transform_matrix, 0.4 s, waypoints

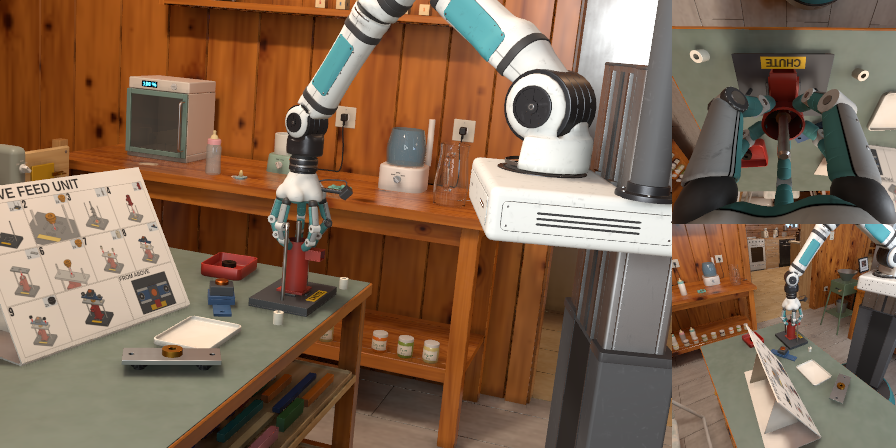R 489 -323 132, 0 1 -100, 93 36 0, 44, tips 0 -30 146, 29 -9 146, 17 24 145, -18 25 146, -29 -10 146. Camera 312 1421 565, 6 -97 -22, -99 -7 8
matrix: -0.356 0.934 0.001 0.489 0.934 0.356 0.010 -0.323 0.009 0.005 -1.000 0.132; gripper: 0.044; thumb: 0.000 -0.030 0.146; index: 0.029 -0.009 0.146; middle: 0.017 0.024 0.145; ring: -0.018 0.025 0.146; little: -0.029 -0.010 0.146

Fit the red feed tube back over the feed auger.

matrix: -0.356 0.934 0.000 0.489 0.934 0.356 0.010 -0.322 0.009 0.003 -1.000 0.137; gripper: 0.030; thumb: 0.000 -0.001 0.129; index: -0.010 -0.003 0.120; middle: -0.006 -0.007 0.119; ring: 0.003 -0.009 0.119; little: 0.008 0.004 0.120
